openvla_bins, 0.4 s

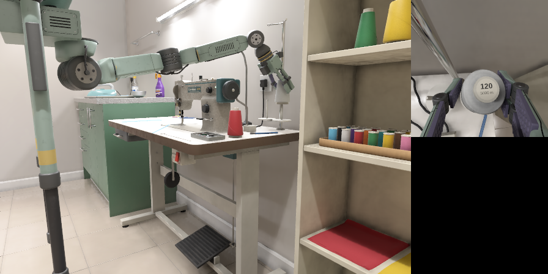R 339 -211 1196, 56 77 31, 45 2 -89, 55. Base. Camera 923, -1 -99 -15

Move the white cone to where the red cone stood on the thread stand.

128 174 135 128 128 128 94 128 128 128
